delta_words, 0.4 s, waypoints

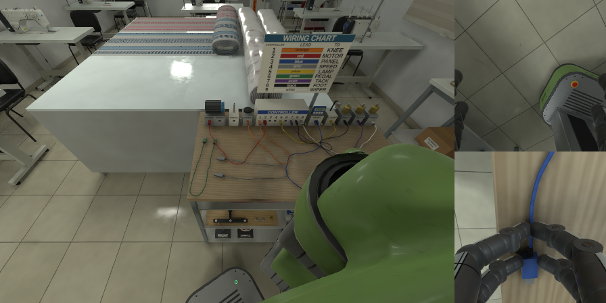R 420 702 372, 2 99 14, -7 -14 99, 0, tips 19 -5 147, 18 6 147, -18 14 146, -18 -15 146. L -566 693 -95, 0 100 0, 61 0 79, 126, tips 18 74 147, 18 -74 147, -18 -74 147, -18 74 147. Base. Head -30 50. Camera 719, 0 76 65, 100 0 0

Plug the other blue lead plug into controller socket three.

R left 2 up 6 away 1 tipaway 0t500529481i500459469m500462476r500538476 L right 0 tipaway 0 B500500500
